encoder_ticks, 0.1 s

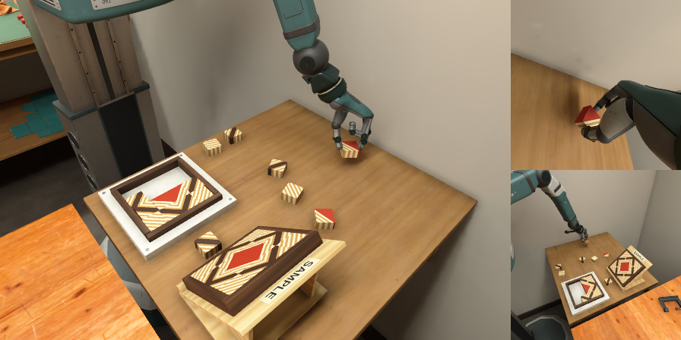R joints -25 71 87 -16 -22, 625 264 62, 16 -17 -97, 74 67 0, 20, tips 15 22 124, 16 71 125, 7 44 65. Torso joints 899. Base. Camera 913 -381 575, -51 54 -67, 73 68 0
1765,2851,3033,1860,1797,20,15,22,124,16,71,125,7,44,65,899,0,0,2048

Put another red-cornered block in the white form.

1799,2785,3176,1784,1797,6,16,28,123,16,64,124,7,44,64,899,0,0,2048
